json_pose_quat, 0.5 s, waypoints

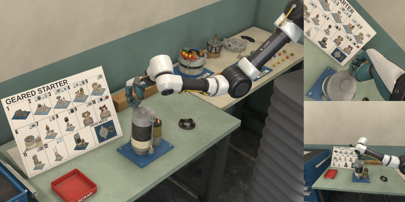R 551 -399 205, 1 0 -100, 31 -95 0, 1, tips 17 39 123, 24 56 126, 6 53 124, -9 41 57, -22 41 52. Base. Camera 1197 760 1107, -44 -71 -56, -86 50 5
{"arm": {"position": [0.551, -0.399, 0.205], "rotation": [0.002, -0.988, -0.155, -0.003], "gripper": 0.001, "thumb": [0.017, 0.039, 0.123], "index": [0.024, 0.056, 0.126], "middle": [0.006, 0.053, 0.124], "ring": [-0.009, 0.041, 0.057], "little": [-0.022, 0.041, 0.052]}, "base": [0.000, 0.000, 0.000]}

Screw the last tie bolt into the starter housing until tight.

{"arm": {"position": [0.554, -0.398, 0.206], "rotation": [0.001, -0.972, 0.235, 0.000], "gripper": 0.000, "thumb": [0.016, 0.053, 0.118], "index": [0.021, 0.046, 0.122], "middle": [0.006, 0.050, 0.122], "ring": [-0.010, 0.044, 0.055], "little": [-0.021, 0.041, 0.051]}}
